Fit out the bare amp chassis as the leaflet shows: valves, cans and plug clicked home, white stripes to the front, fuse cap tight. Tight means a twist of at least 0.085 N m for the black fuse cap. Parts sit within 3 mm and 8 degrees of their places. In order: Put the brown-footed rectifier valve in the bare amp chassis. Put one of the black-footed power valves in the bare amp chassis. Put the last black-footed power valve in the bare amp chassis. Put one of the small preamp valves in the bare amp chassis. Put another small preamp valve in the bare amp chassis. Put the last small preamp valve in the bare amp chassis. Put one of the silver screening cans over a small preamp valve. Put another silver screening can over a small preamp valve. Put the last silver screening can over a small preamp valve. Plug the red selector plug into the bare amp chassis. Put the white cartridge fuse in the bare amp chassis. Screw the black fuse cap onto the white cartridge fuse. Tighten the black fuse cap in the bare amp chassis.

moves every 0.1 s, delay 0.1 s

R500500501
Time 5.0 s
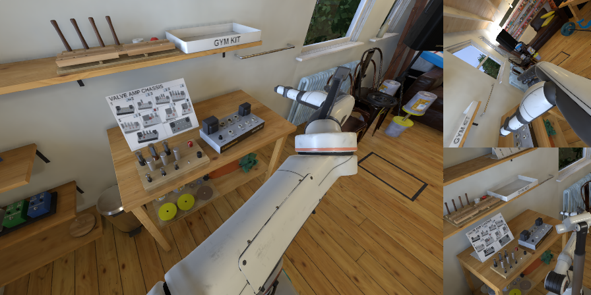C545 R559562366478512597597513521136t521485675i530648677m506649678r482650673l460647646e467568226 E470545

B501498500
B502491500
B504483500
B507474500
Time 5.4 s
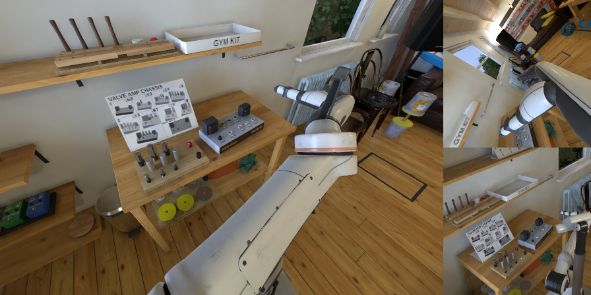C545 R559562367478512597597513520136t521484675i530648677m506649678r482650673l460647646e467568226 E470545

B509466500
B511459499
R501500501 B513453499
B514447500
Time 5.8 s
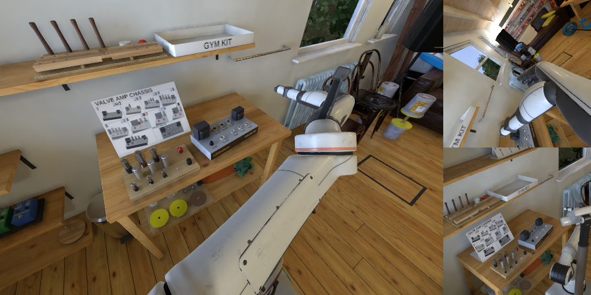C545 R559562367478512597597513521136t521484675i530648677m506649678r482650673l460647646e467568226 E470545

B516442500
B516439499
B517435499
B518433499
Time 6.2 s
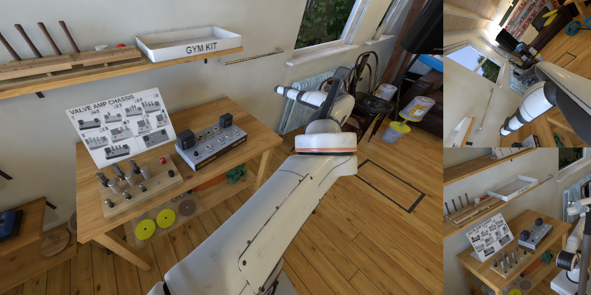C545 R559562366478512597597513521136t521484675i530648677m506649678r482650673l460647646e467568226 E470545

B518434500
B517435500
B517435499
B516440499
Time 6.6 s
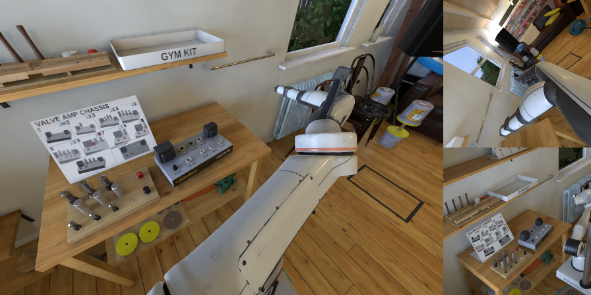C545 R559562366478512597597513521136t521484675i530648677m506649678r482650673l460647646e467568226 E470545

B515444500
B514449500
B512455499
B510462499
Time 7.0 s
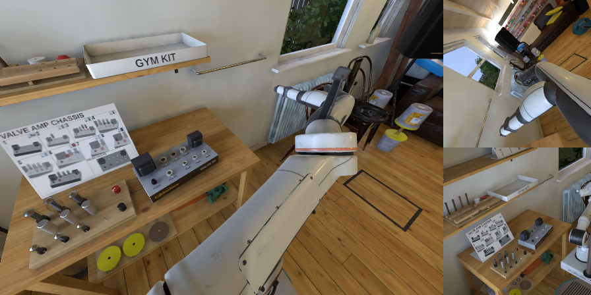C545 R559562366478512597597513521136t521484675i530648677m506649678r482650673l460647646e465568224 E470545

B508468500
B506476500
B504486500
B502494500
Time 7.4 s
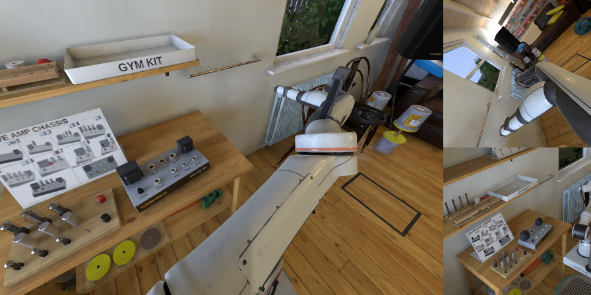C545 R559562366477512597597513521136t521484675i530648677m506649678r482650673l460647646e466568226 E470545

hold
hold
hold
hold
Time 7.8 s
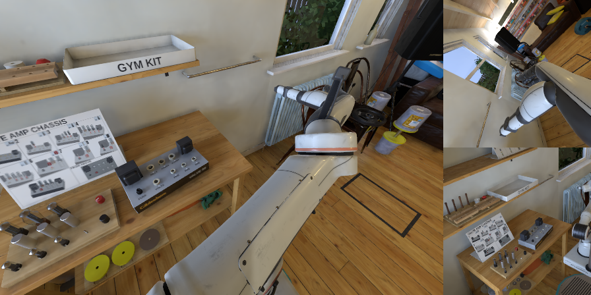C545 R559562366478512597597513521136t521484675i530648677m506649678r482650673l460647646e467568226 E470545

E501500
E515501
E543502
E577503
E607505
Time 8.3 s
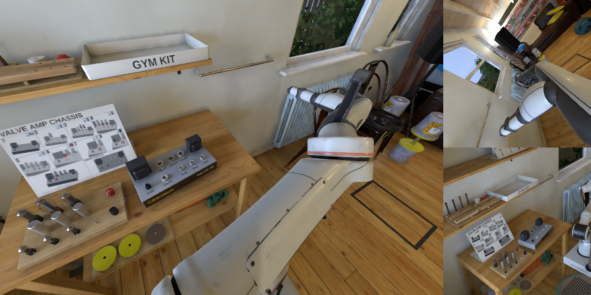C546 R579562356492512599599513506136t521484675i530648677m506649678r482650673l460647646e467568231 E478545

E625506
E628506
E613505
E585503
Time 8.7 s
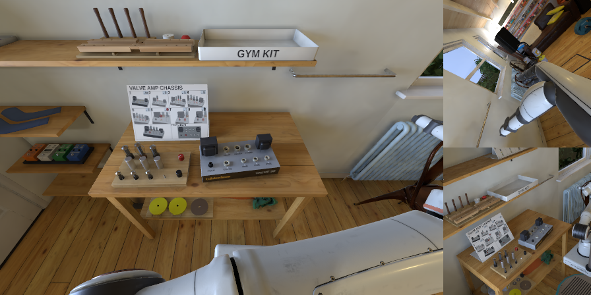C547 R633561297544512589588513455136t521484675i530648677m506649678r482650673l460647646e473568246 E509547

E549502
hold
hold
hold
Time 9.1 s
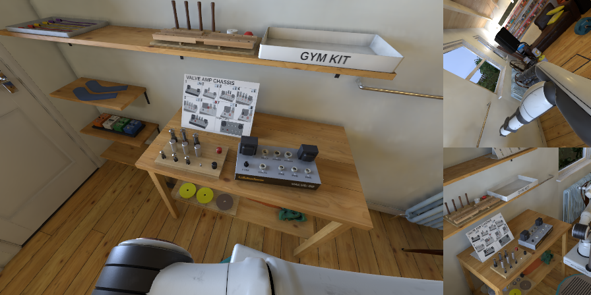C547 R642561273558512580579513440136t521484675i530648677m506649678r482650673l460647646e476568251 E519547

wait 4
Ri501500500r500495501
Ri502500500m501500500r500467498l502482507
Ri503500500m502500500r502419471l506440504
Rm503500500r503417436l510412472
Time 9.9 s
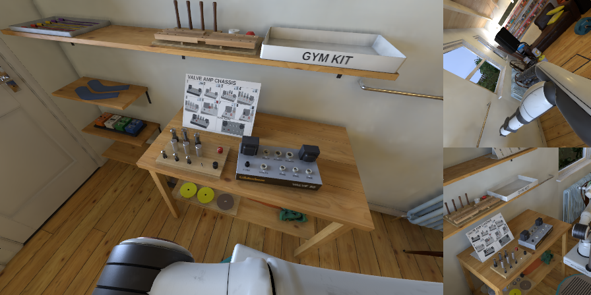C547 R642561273559512580579513440136t521485675i531648677m506649678r482628673l461636651e476568251 E519547

Rr503448427l508431436
Ri501500500r501486452l503469439
Rr501499482l501497469
Rr500501496l500502490
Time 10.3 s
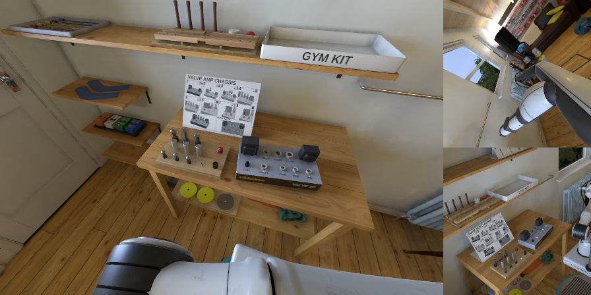C547 R642561273559512580579513440136t521484675i533648677m509649678r485557597l469554591e476568251 E519547

R501501503500498501500t500503501i500493501m500496500r500500497l501501495
R502506511498494503500t500509501i500488501m500491500r500500498
R504510518497489505500t500511501i500486500m500488500
R504512522497485507500t500511500i500489500m500488500
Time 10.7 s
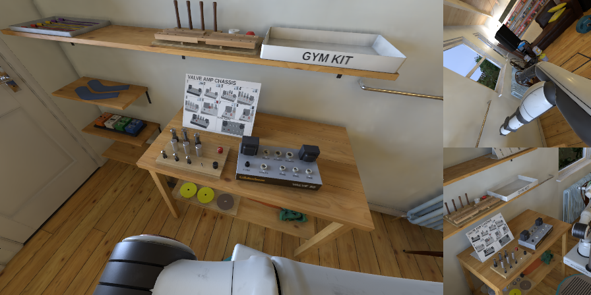C547 R643564278550516585584516447124t521493677i533636678m509641678r486557594l470555585e480564251 E519547

R502513523498483506500t500511500i500489500m500488500
R501512523498482505500t500513500i500487500m500488500
R501511521498482505500t500514500i500488500m500488500
R501511519499482504500t500512500i500488500m500488500
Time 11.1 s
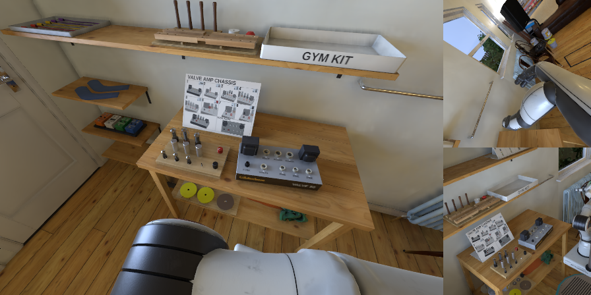C547 R642569287529522593592521467098t522505677i533622678m509627678r486557594l470555585e491553252 E519547

R501511518500481503500t500511500i500488500m500488500
R501511517501481503500t500511500i500488500m500488500
R500510516501482502500t500510500i500488500m500488500
R499510517501481501500t500510500i500488500m500488500
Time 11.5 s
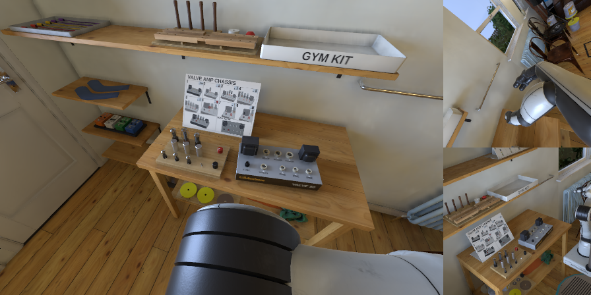C547 R640574295501523597596525493069t522520677i533608678m509612678r486557594l470555585e507543251 E519547

R497510519501481501500t500509500i500495500m500488500
R495512523501481501500t500510500i500495500m500495500
R492513527499482500500t500509500m500495500
R488514532497482499500t500503499i500496499m500497499
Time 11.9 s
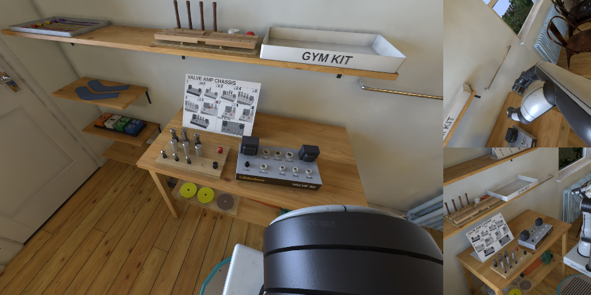C547 R637579304474523594594527520047t522531677i533599678m509600678r486557594l470555585e523537246 E519547

R483514536496482499500t500499500i500499500m500499500
R477514540493483499500t500499500m501500500
R472512542492485498500t501512498i500495499m500495499r500500498l500501498
R468511542492486497500t500502500i500499500m500498500r500500501l500501500
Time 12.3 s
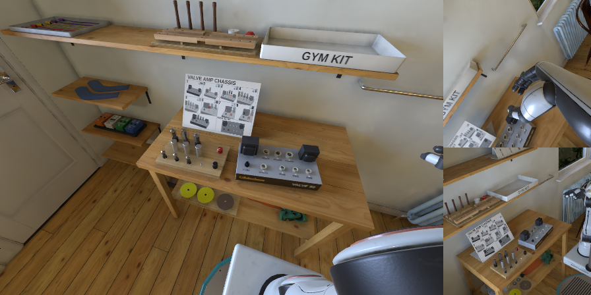C547 R627585320450531581586528542043t521533676i533597678m509598678r486557594l470555585e530536243 E519547

R467509539491487497500t500505499i500497499m500497499r500500499
R464508537491488497500t499496501i500503501m500502501r500500501
R461507536491489496500
R460505534492490495500
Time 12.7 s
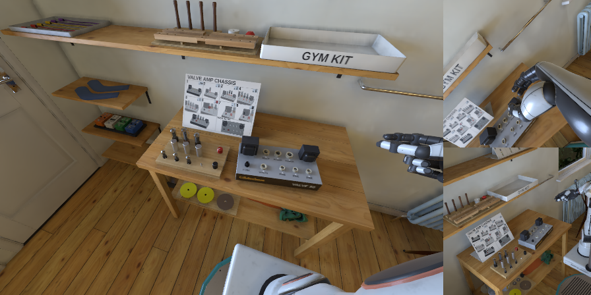C547 R611590336437543565578531555036t522538676i533595678m509596677r486557593l469556584e531536239 E519547

R458504532492490494500
R456503531493490494500
R455501529494491493500
R453501527494491493500
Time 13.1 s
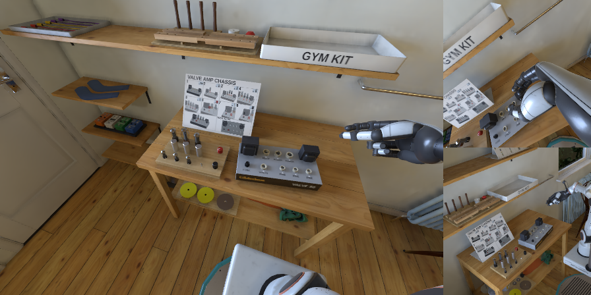C547 R590593351432557547570532564039t521536676i533596678m509597678r486557594l469556584e531537233 E519547

R452500526494491493500
R452499524495491493500
R451498523497491493500
R449498522497491493500
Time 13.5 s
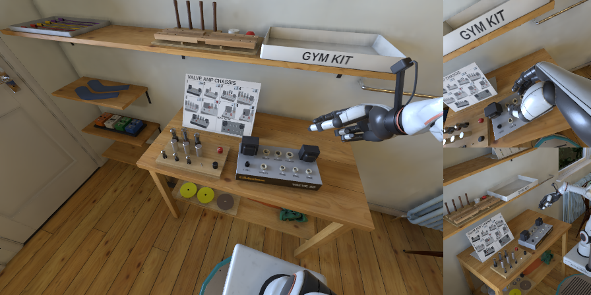C547 R571594360433566534565530570039t521536676i533596678m509597678r486557594l469556584e534537229 E519547

R450498520497492492500
R450497519498492492500
R449497519499491493500
R449498518500491493500
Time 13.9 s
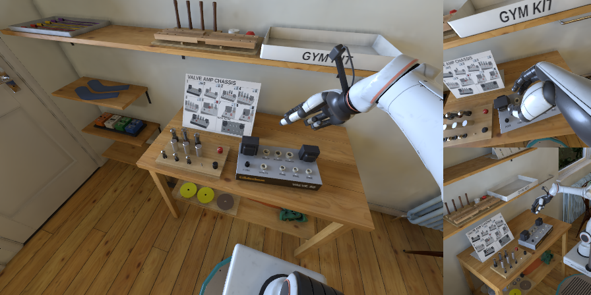C547 R549594368438575522559526576039t521536676i533596678m509597678r486557594l469556584e540536228 E519547

R449500518500492492500
R448501518500492492500
R449501518500492493500
R449502518501492492500
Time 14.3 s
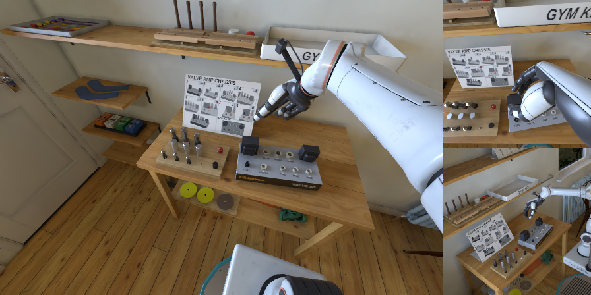C548 R527595375446583513552521583039t521536676i533596678m509597678r486557594l469556584e545535235 E519547

R448504518501492492500
R449506517501492492500
R451508517502492492500
R450510518502493492500
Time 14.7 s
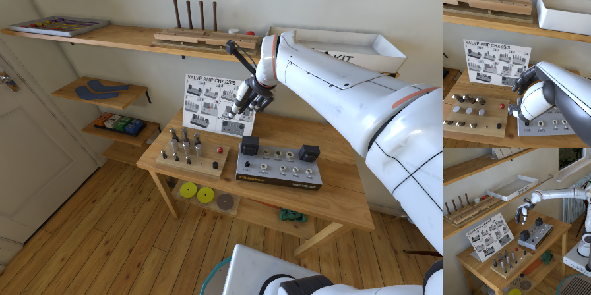C548 R505598383457590507544514589039t521536676i533596678m509597678r486557594l469556584e544535247 E519547

R451512518502493491500
R451514518503493491500
R453516517503494491500
R455518517503494491500
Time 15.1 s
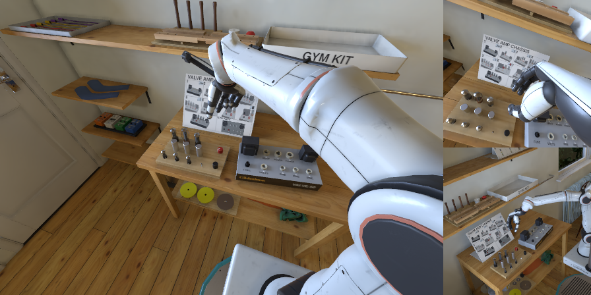C548 R481605392473596506534504594039t521536676i533596678m509597678r486557594l469556584e536537262 E519547

R455521518503494491500
R457524518503495491500
R460527517503495491500
R464528517503495491500
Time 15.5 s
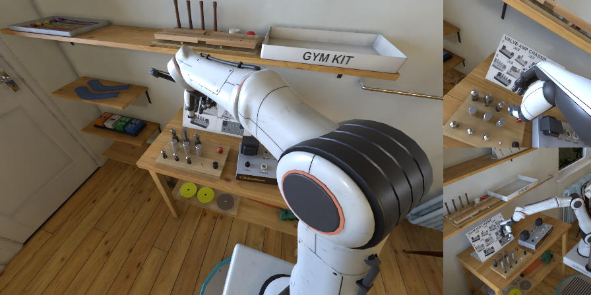C548 R462616400488599507526497596039t521536676i533596678m509597678r486557594l469556584e524544277 E519547

R472527515502496492500
R480525513501497493500
R486521511500498495500
R493516509499498497500
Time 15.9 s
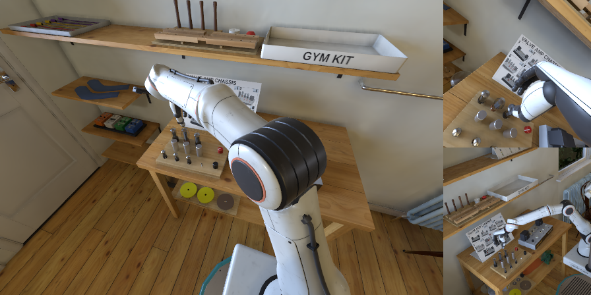C548 R453626406499600507521494597039t521536676i533596678m509597678r486557594l469556584e513552286 E519547

R497512505499499498500
R500506502
hold
hold
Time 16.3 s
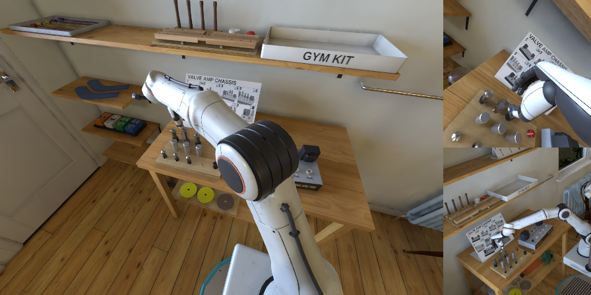C548 R452631408502600505520494598039t521536676i533596678m509597678r486557594l469556584e511555289 E519547

hold
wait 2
R501498498
R501497498
R501498498
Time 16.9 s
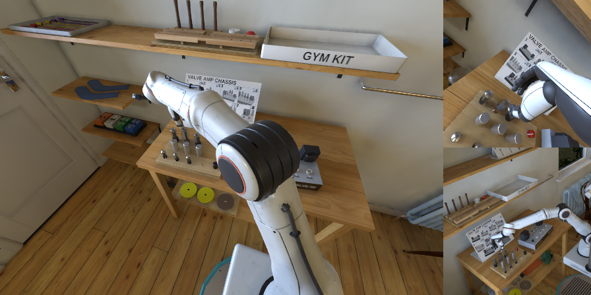C548 R452631408501600506520494598039t521536676i533596678m509597678r486557594l469556584e512555289 E519547

hold
hold
R499503497
R497509495
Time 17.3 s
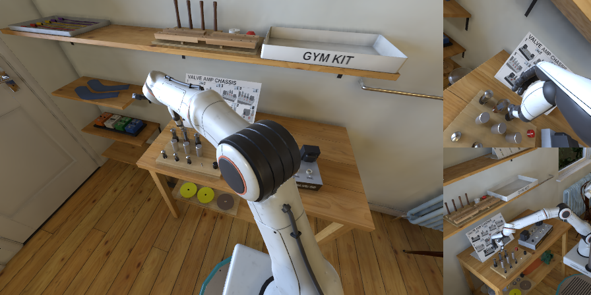C548 R452632407501600506520494598039t521536676i533596678m509597678r486557594l469556584e512555289 E519547

R496512494
R496510495
R498509497
R500510498499500500500
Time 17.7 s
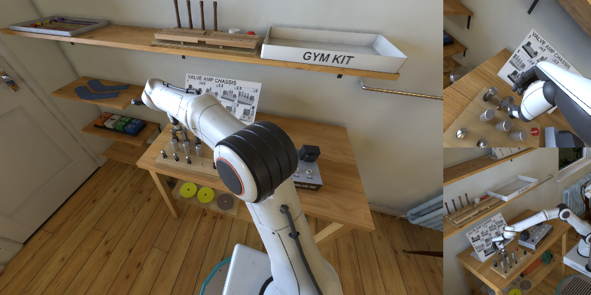C548 R450637406501600506520494598039t521536676i533596678m509597678r486557594l469556584e511555289 E519547

R501510499
R501508499t500502500i500497500m500497500
R501506499t500504500i500495500m500495500
R501504499t500504500i500494500m500495500
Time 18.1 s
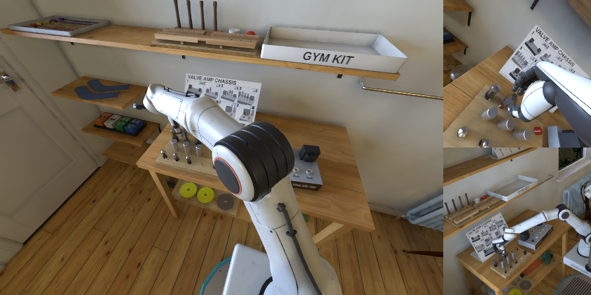C548 R450641406501600505520495598033t521539676i533593678m509593678r486557594l469556584e510556289 E519547

R501502499t500504500i500494500m500495500
Rt500503501i500494500m500495500
Rt500503501i500494500m500495500
Rt500504500i500494500m500495500
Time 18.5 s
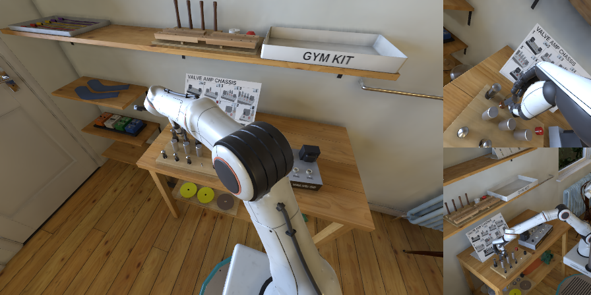C548 R450642406501600505520495598024t522542677i534586678m509588678r486557594l469556584e510556289 E519547

Rt500506500i500494500m500495500
R501499499t500503499i500498499m500499499
Rt501515496i499494497m500494497r500500498l501500498
Rt502529490i498488495m499488494r500500496l501500496
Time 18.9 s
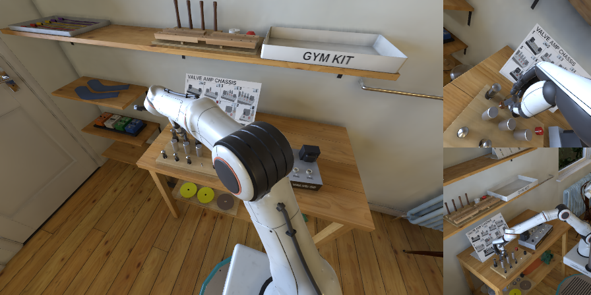C548 R450642406501600505520495598020t522544677i534584678m509586678r486557593l470556584e510556289 E519547

R501497499t504537486i497482493m499483492r500500496
R501489499r500500496l501501496
R501479499m499482492r500500496l501501496
R502469498502498501500r500501496
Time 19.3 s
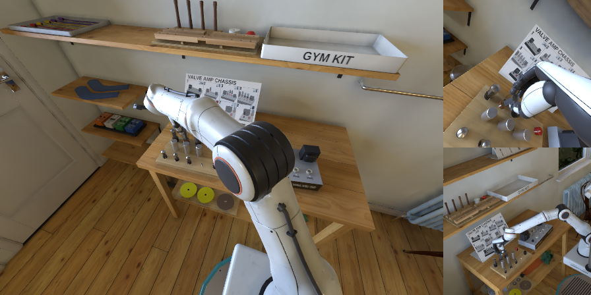C548 R450638406501600505520495598017t522546676i535583678m508586678r486557588l470557579e511555289 E519547

R505463497503496501500r500501496l500501497
R511460495503495501500i496482493r500501496l500501497
R517461494503495501500
R525463492504494501500r500501497l500501497
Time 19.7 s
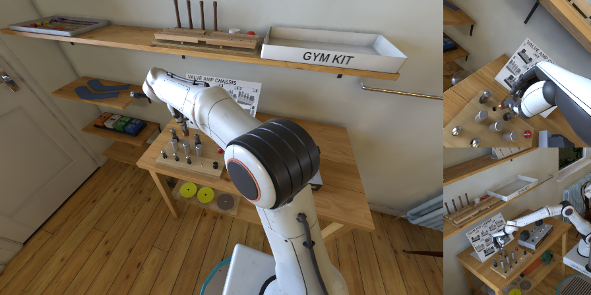C548 R454621405499599510513490599017t522547676i535583678m508586678r486558583l470558575e517549282 E519547

R532466490504492501500
R538470488504492501500r499502498l500501498
R543474487505491500500
R546478486505490500500
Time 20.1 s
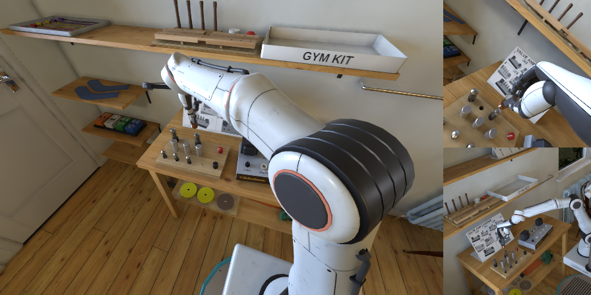C548 R470608401497598517501483599016t522547676i535583678m508586678r486559581l469559573e530540269 E519547

R548482485504490500500r500502498
R548486486503490500500
R550489486502490499500
R548491487501490498500
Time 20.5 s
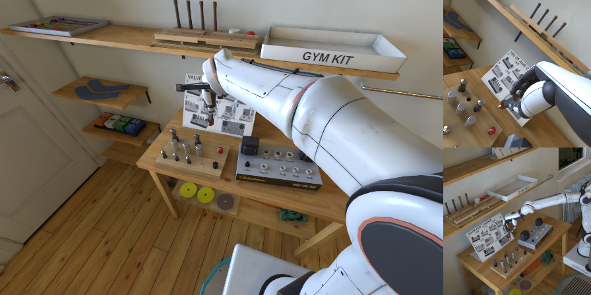C548 R491602395494597522485477596016t522547676i535583678m508586678r486561579l469559572e541535254 E519547

R545493488500491498500
R544495488498491498500
R546497488497490498500
R547498488497490497500
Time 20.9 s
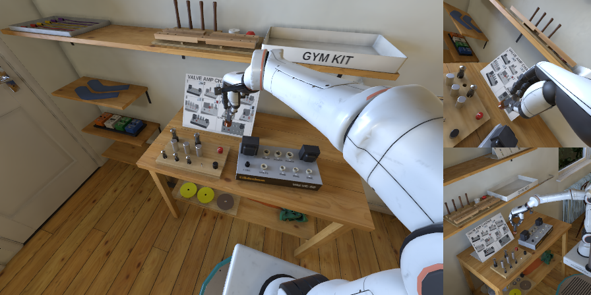C548 R511600390494598521470478593016t522547676i535583678m508586678r486561579l469559572e545535246 E519547

R549500488496490497500
R550502487495490497500
R550506488494490497500
R546511489493491498500
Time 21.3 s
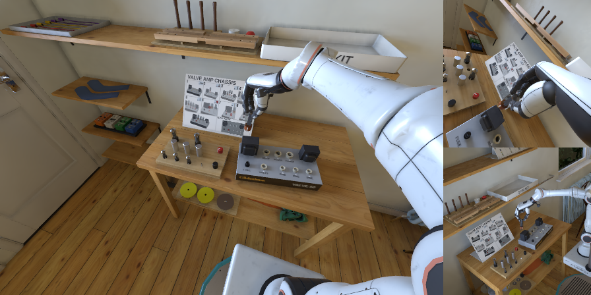C548 R532601385495599515455484588016t522547676i535583678m508586678r486561579l469559572e545535246 E519547

R540516490494493498500
R534521491494494498500
R527524493495495498500
R518526495496496498500
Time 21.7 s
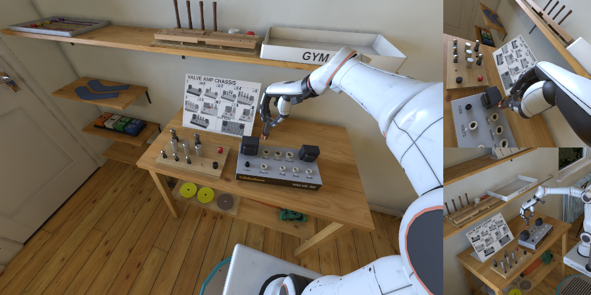C548 R547610381496600508446491584016t522547676i535583678m508586678r486561579l469559572e547535252 E519547

R511528496496496498500t503533488i495481493m500482491
R506525498497497499500
R503519499
R501511498
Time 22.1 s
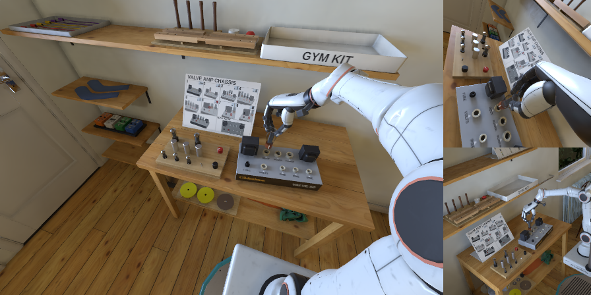C548 R551621380497600504443495582017t521547676i534583678m508586678r486561579l469559572e548536257 E519547

R500504498
R500500499
hold
hold
R499505499501498499500
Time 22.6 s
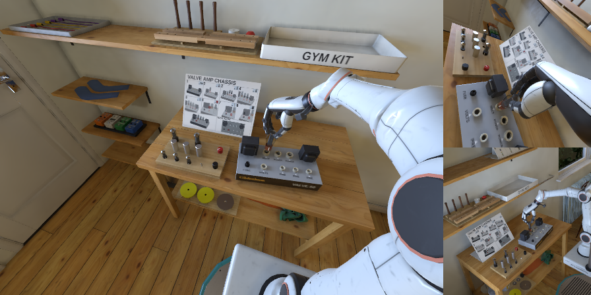C548 R551622380497600504443495582017t521546676i534583678m508586678r486561579l469559572e548536257 E519547

R498509499503497498500
R498508499
R500504499501499500500
R500504499
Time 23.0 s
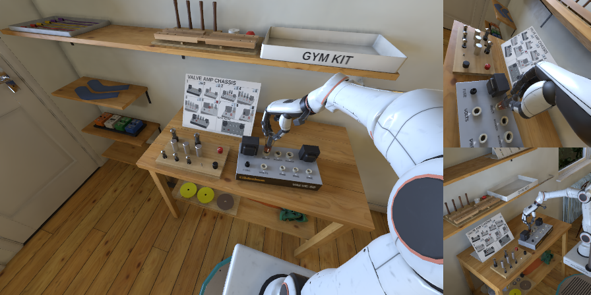C548 R550625381499600506440494580017t521546676i534583678m508586678r486561579l469559572e548536257 E519547

R500505499
R500507499
R501508499
R501510499
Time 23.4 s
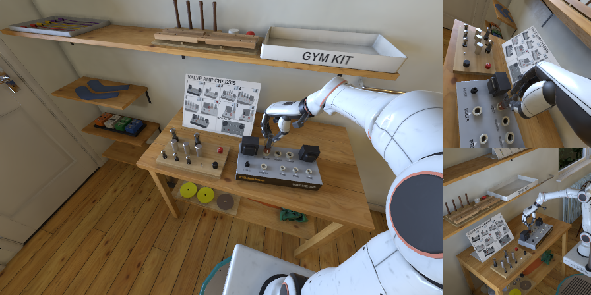C548 R550628381499600506440494580017t521546676i534583678m508586678r486561579l469559572e549536258 E519547

R500511498
R500514498
R501517498t504535487i497482494m500483493
R501516498
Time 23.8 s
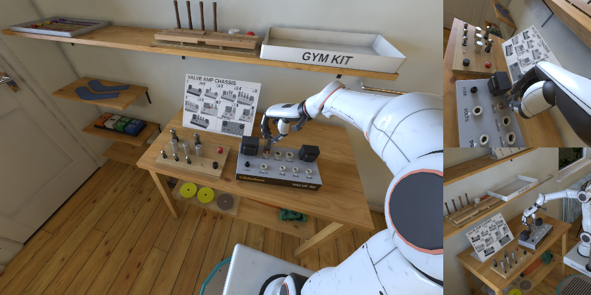C547 R550630381498600508440493580017t521547676i533583678m508586677r486561579l469559572e549536259 E519547

R501515498
R501511498
R501505498
R500500498
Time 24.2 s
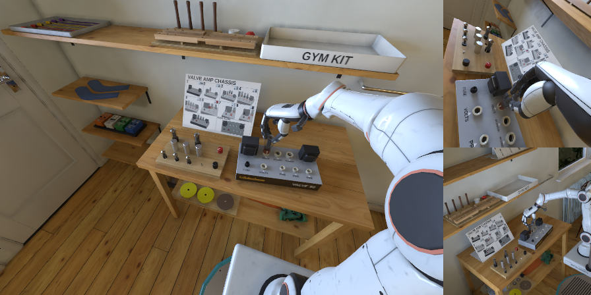C547 R550629381498600507440493580016t521547676i534584678m508586678r486561579l469559572e549536258 E519547

R500495498
hold
R500495499
hold
